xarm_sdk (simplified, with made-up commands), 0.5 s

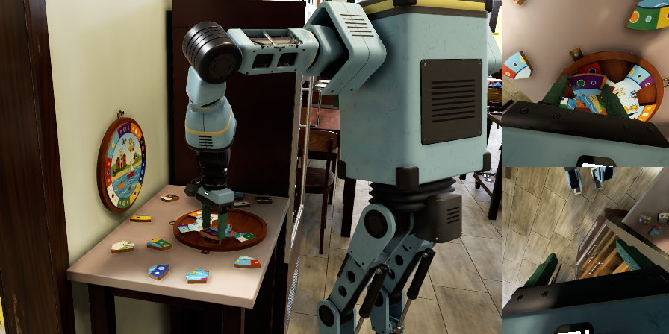R 286 -89 330, 0 0 -100, 0 100 0, 110. L 147 499 46, 0 0 -100, 100 10 0, 63. Base. Camera -837 1025 569, 80 -52 -30, -53 -85 4
right.set_servo_cartesian([286.1, -88.7, 330.0, -180.0, 0.0, 180.0])
right.set_gripper_position(850)
left.set_servo_cartesian([147.0, 499.2, 45.7, 179.9, 0.0, 95.5])
left.set_gripper_position(489)
base.move(0.0, 0.0, 0.0)

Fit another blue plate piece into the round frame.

right.set_servo_cartesian([285.9, -88.8, 330.1, -180.0, 0.0, 180.0])
left.set_servo_cartesian([251.8, 498.9, 45.3, 179.9, -0.1, 50.2])
left.set_gripper_position(470)
